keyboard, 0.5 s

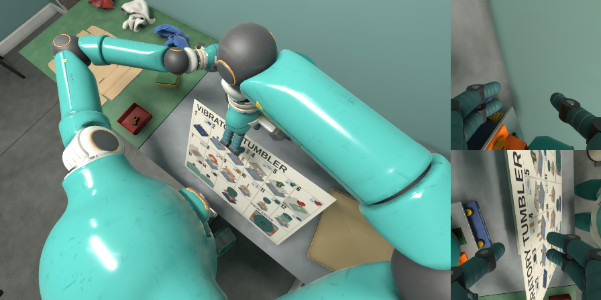R 5 430 186, 0 100 -1, -68 -1 -73, 50, tips 0 -34 146, 12 33 147, -12 33 147. L -10 560 541, 76 47 45, 39 -88 25, 59, tips 0 39 145, 12 -38 147, -12 -37 147. Base. Camera 728, -10 94 33, 99 10 0

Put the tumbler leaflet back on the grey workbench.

R> a1 r3
